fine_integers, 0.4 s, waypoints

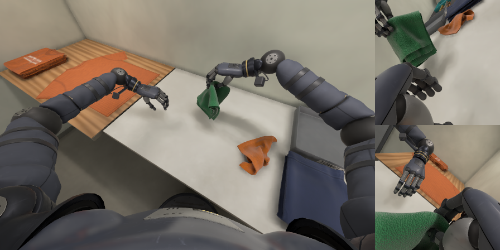R 590 -58 212, 10 40 -91, 23 88 41, 4, tips 17 43 122, 22 62 126, 4 62 125, -12 56 122, -28 58 109. L 558 196 88, -2 -31 -95, 7 95 -31, 50, tips 15 -14 125, 21 -79 126, 4 -80 126, -12 -80 122, -28 -82 110. Base. Head 6 54. Camera 122 7 564, 58 6 -81, 10 -100 0
59011,-5800,21202,3765,30024,6472,389,1696,4325,12158,2243,6244,12585,450,6183,12528,-1220,5642,12154,-2807,5764,10924,55823,19599,8754,-1189,-30931,4853,5018,1492,-1426,12467,2075,-7929,12553,385,-7959,12556,-1237,-8019,12154,-2765,-8167,10958,0,0,0,987,9482

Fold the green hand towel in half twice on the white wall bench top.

59374,-11293,22897,6212,29390,6062,0,1904,6948,10744,1995,4111,11762,462,5235,12071,-1206,5540,12113,-2800,5760,10925,55864,19610,8710,-1189,-30932,4849,4971,1485,-1464,12466,2077,-7911,12552,383,-7946,12555,-1240,-8002,12151,-2763,-8166,10958,3,0,-4,979,9483
